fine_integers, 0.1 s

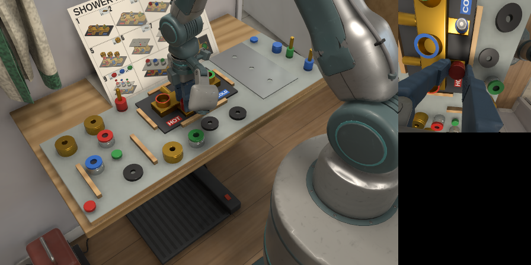R 501 69 66, -1 -1 -100, -99 13 0, 30. Camera -152 469 773, 57 -38 -73, -58 -81 -4
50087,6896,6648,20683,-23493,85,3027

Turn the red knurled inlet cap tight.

50317,7710,6620,13566,-28275,-60,2014
